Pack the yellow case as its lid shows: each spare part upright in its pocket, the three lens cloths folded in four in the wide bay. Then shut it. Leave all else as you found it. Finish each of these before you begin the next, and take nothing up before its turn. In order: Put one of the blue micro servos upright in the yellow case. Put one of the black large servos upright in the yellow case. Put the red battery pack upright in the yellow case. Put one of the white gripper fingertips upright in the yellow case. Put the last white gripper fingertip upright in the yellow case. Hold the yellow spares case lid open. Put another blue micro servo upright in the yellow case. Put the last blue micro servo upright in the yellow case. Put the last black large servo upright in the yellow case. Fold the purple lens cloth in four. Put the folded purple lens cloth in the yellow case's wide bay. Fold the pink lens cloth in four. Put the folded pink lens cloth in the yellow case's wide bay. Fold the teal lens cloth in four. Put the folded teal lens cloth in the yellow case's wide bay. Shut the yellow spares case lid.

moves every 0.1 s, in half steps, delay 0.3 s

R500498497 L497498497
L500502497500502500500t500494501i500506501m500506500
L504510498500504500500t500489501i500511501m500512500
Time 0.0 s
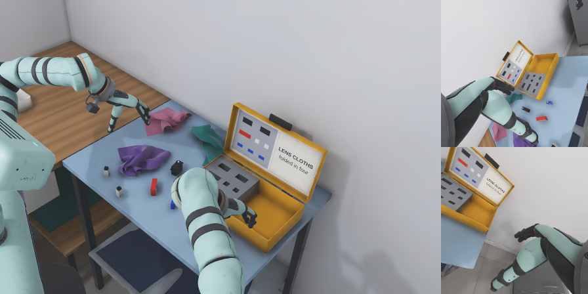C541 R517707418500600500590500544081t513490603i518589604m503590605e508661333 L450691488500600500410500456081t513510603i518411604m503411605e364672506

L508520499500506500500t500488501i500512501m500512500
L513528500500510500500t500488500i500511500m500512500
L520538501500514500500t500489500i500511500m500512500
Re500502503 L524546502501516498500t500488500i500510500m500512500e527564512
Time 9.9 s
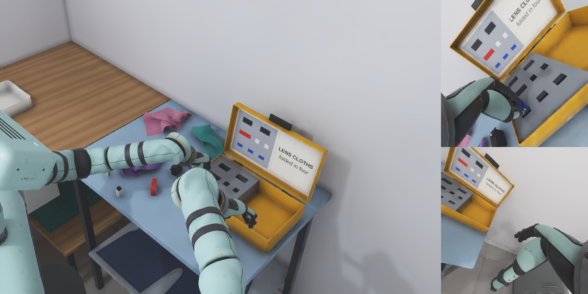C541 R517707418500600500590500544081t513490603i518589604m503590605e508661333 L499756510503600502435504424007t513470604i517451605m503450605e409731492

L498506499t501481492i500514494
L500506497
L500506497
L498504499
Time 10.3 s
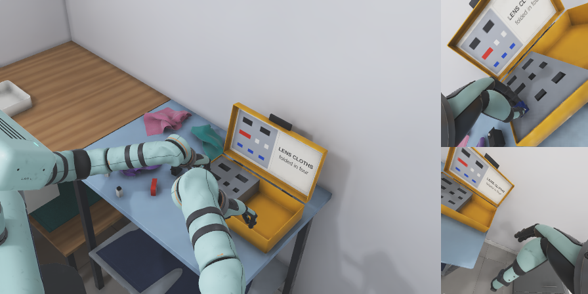C541 R517707418500600500590500544081t513490603i518589604m503590605e508661333 L499758510503600502435504424007t513470604i517451605m503450605e408732491

R498498499 L498502499
L498500499
hold
hold
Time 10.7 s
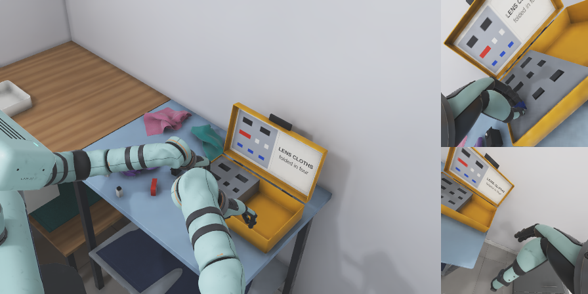C541 R517707418500600500590500544081t513490603i518589604m503590605e508661333 L499760510503600502435504424007t512470604i519452605m503450605e408733491

Lt501485495i498510496m500505498
Lt500495499i499503499m500502500
Lt500501500i500499500m500499500
Lt500501500i501499500m500499500
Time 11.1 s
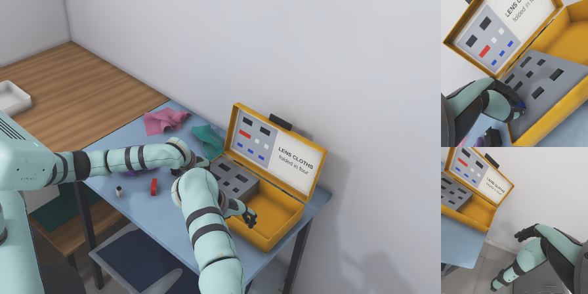C541 R517707418500600500590500544081t513490603i518589604m503590605e508661333 L499760510503600502435504424007t512471604i518452605m503450605e408733491

Lt500501500i501498500m500498500
Lt500502500i501498500m500497500
Lt500506500i500494500m500494500
Lt500507500i499495500m500496500
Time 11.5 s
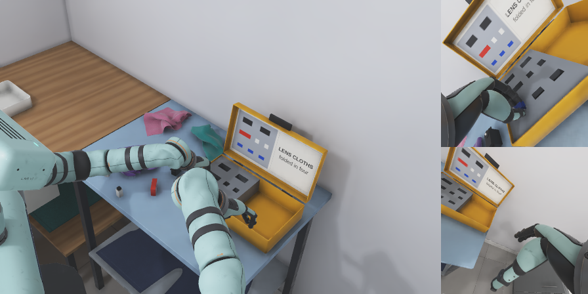C541 R517707418500600500590500544081t513490603i518589604m503590605e508661333 L499760510503600502435504424011t512473605i519449605m503448605e408733491

hold
Lt501504500
hold
hold
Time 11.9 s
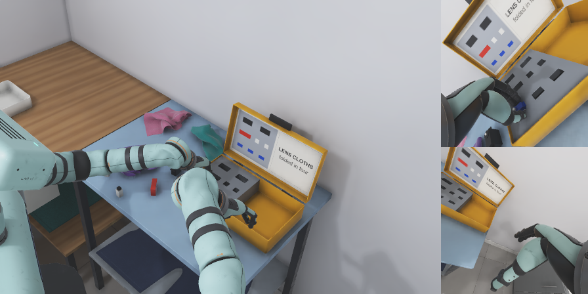C541 R517707418500600500590500544081t513490603i518589604m503590605e508661333 L499760510503600502435504424021t512478605i518444605m503444605e408733491

hold
L498488496t500504500i500497500m500497500
L498476496t500510499i499491500m500491500
L498464499t500509500i499490500m500490500
L498456499t500505500i500493500
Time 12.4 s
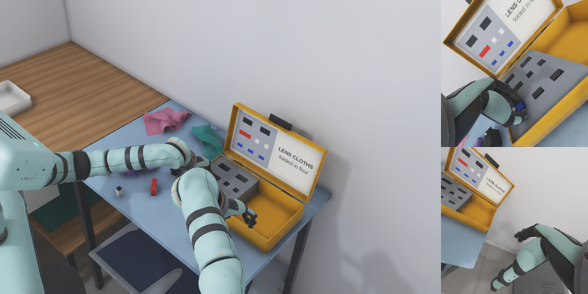C541 R517707418500600500590500544081t513490603i518589604m503590605e508661333 L499760509503600502435504424025t513481604i518443605m503443605e408733491

L496454502500504500500
L493458505500510500500
L488472511500520500500
L485486516500528500500
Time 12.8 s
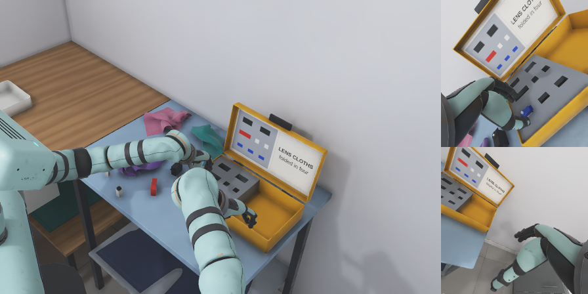C541 R517707418500600500590500544081t513490603i518589604m503590605e508661333 L498752510504600502434504425042t513489604i518434605m503434605e409730492

L479494519500532500500
L479498519499534502500
L481500520499534502500
L482498519500534500500
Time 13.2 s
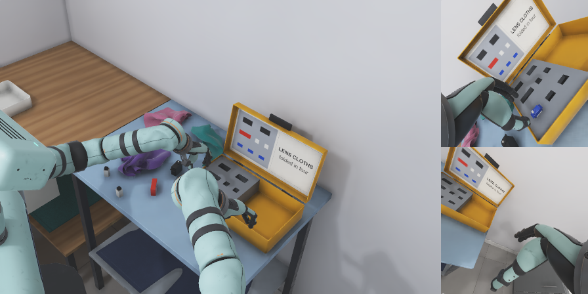C541 R517707418500600500590500544081t513490603i518589604m503590605e508661333 L495748513504600502421504439043t513489604i518434605m503433605e404727496

L479498519500534500500
L479498519500534500500
L482498519500534500500
L481498520502532501500
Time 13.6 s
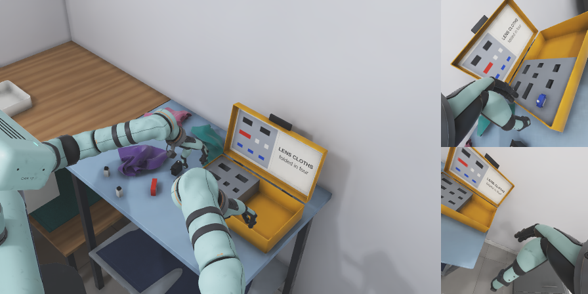C541 R517707418500600500590500544081t513490603i518589604m503590605e508661333 L491749518503600501407503462043t513489604i518434605m503433605e398725499

L479498519500532503500
L480498518499534502500
L482498519500534500500
L482498519502534501500
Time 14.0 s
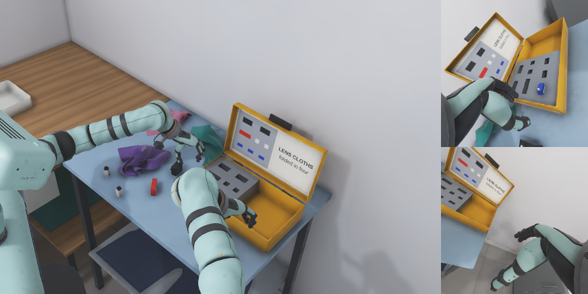C541 R517707418500600500590500544081t513490603i518589604m503590605e508661333 L487749523502600500401502487043t513489604i518434605m503433605e395723501

L480498518502534501500
L480498518500534500500
L482498519499534502500
L482498519500534503500
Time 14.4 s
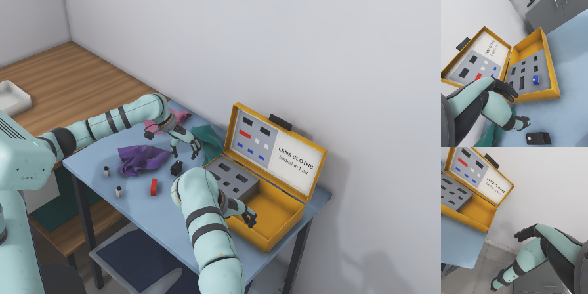C541 R517707418500600500590500544081t513490603i518589604m503590605e508661333 L483750527502600500401502514043t513489604i518434605m503433605e395721502

L480498518502534501500
L482502516502530501500
L485514511502522501500
L489526507502516501500
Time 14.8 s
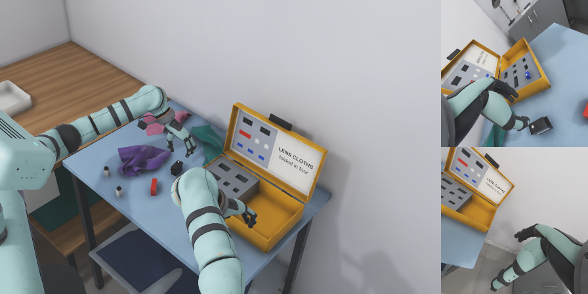C541 R517707418500600500590500544081t513490603i518589604m503590605e508661333 L479750532501600499408501539043t513489604i518434605m503433605e400718503

L493534502
L498536499
L500528497
L498520496
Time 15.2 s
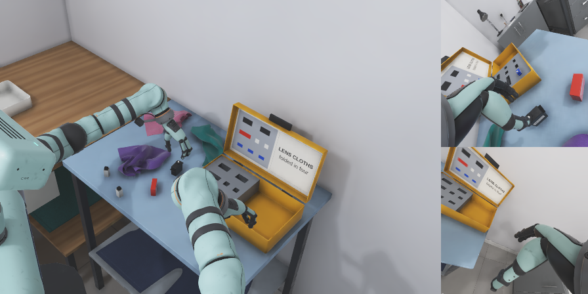C541 R517707418500600500590500544081t513490603i518589604m503590605e508661333 L477756534500600499414501551043t513489604i518434605m503433605e403718502

L498510496
hold
hold
L498500496
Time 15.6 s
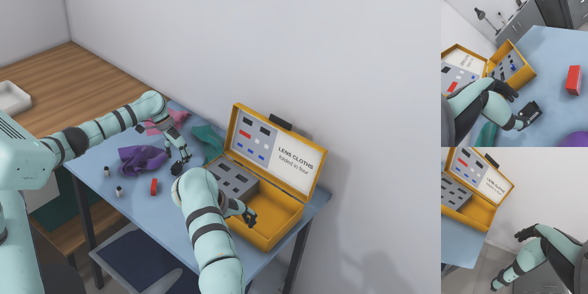C541 R517707418500600500590500544081t513490603i518589604m503590605e508661333 L477762534500600499414500551043t513489604i518434605m503433605e404720501

L498506496
L498512499
L498516499502502501500
L498516496
L498516496
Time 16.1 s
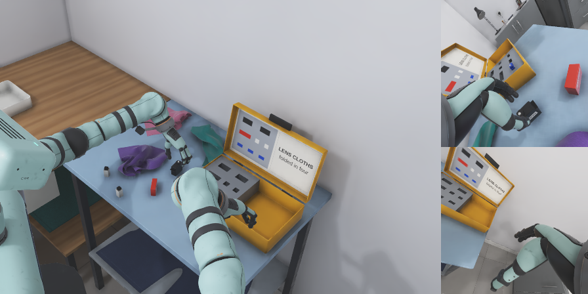C541 R517707418500600500590500544081t513490603i518589604m503590605e508661333 L477764534500600499414500551043t513489604i518434605m503433605e404720500

L498514496
L498508496
L498502496
hold
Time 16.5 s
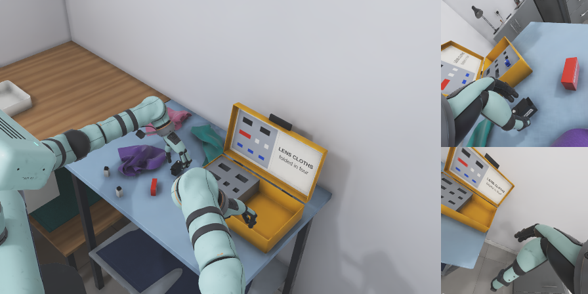C541 R517707418500600500590500544081t513490603i518589604m503590605e508661333 L477768534500600500414500551043t513489604i518434605m503433605e406721499

hold
hold
Lt500494500i500505500m500505500
hold
Li500506500m500505500
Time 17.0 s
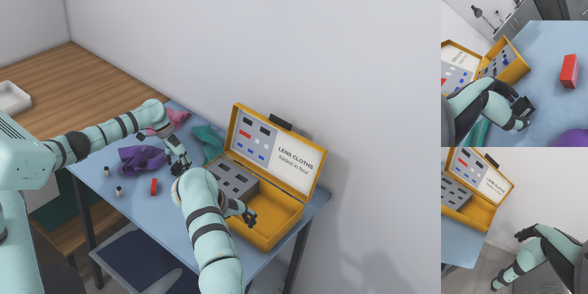C541 R517707418500600500590500544081t513490603i518589604m503590605e508661333 L477769534500600500414500551043t513489604i518434605m503433605e406722499

Lt500496500i500506500m500505500
Lt500496500i500506500m500505500
Lt500496500i500506500m500505500
Lt500496500i500506500m500505500
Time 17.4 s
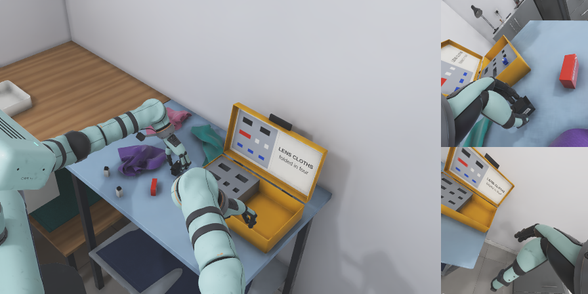C541 R517707418500600500590500544081t513490603i518589604m503590605e508661333 L477769534500600500414500551030t513483604i518440606m503439605e406722499

Lt500496500i500506500m500505500
Lt500496500i500506500m500505500
Lt499500500i500502500m500505500
Lt500501500m500506500
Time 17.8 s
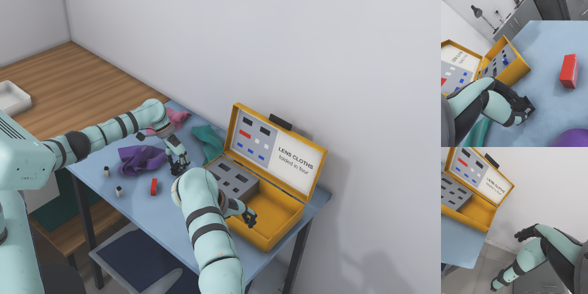C541 R517707418500600500590500544081t513490603i518589604m503590605e508661333 L477769534500600500414500551019t513478605i518447606m503446605e406722499

Lt500494499i499506498m501501499
Lt501485496i499510497m501502498
Lt502477493i499514495m501504497
Lm500506497
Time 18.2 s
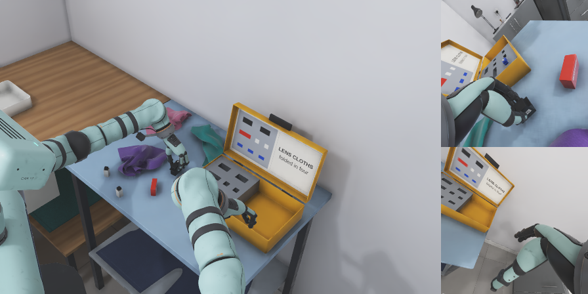C541 R517707418500600500590500544081t513490603i518589604m503590605e508661333 L477769534500600500414500551017t513480605i518450606m503450606e406722499

Lt502479493i499515494
hold
Lt503479493
hold
L500492497500498500500
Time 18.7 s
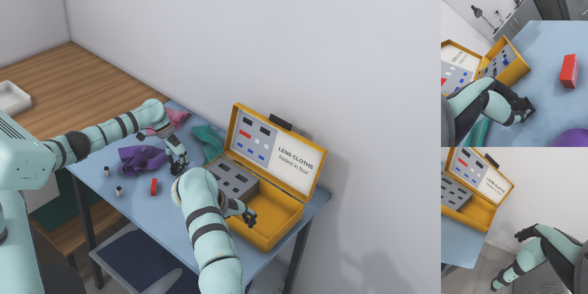C541 R517707418500600500590500544081t513490603i518589604m503590605e508661333 L477769534500600500414500551015t512477604i518450606m503449605e406722499

L498484496500496500500
L497474497500494500500
L497464497501490498500
L500454497501486498500
L500446497500484500500
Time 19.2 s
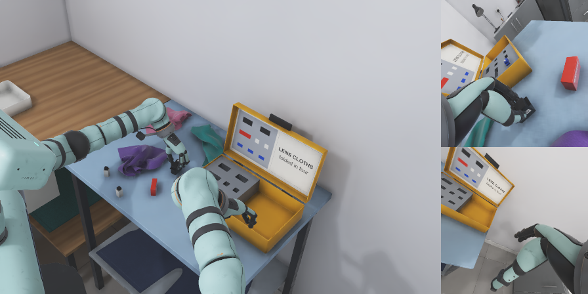C541 R517707418500600500590500544081t513490603i518589604m503590605e508661333 L477767534499600500413500549015t513477604i518450606m503449605e404722500

L501440496500480500500
L501434496500478500500
L507442495498476499500
L515458494498474499500
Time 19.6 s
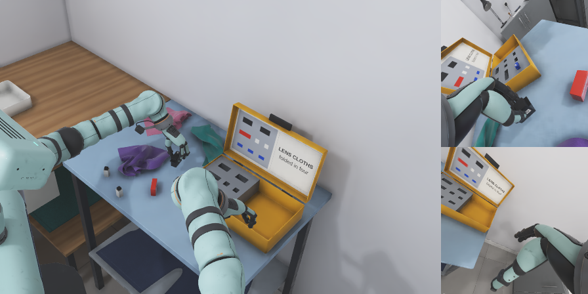C541 R517707418500600500590500544081t513490603i518589604m503590605e508661333 L477754534499600501406499535015t513477604i518450606m503449605e399720502

L522474495500472500500
L529486493500472500500
L533492491500472500500
L533496491501472498500
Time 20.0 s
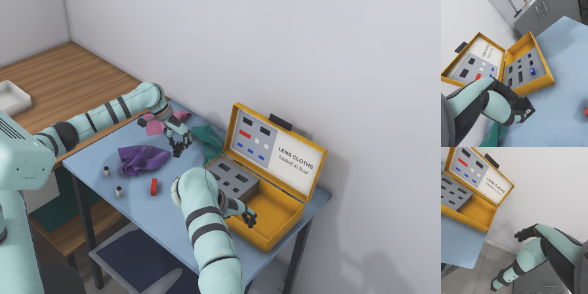C541 R517707418500600500590500544081t513490603i518589604m503590605e508661333 L480747534499600500402499518015t513477604i518450606m503449605e397717504

L533496491501472498500
L533494491501472498500
L535496492500472500500
L535496492500472500500
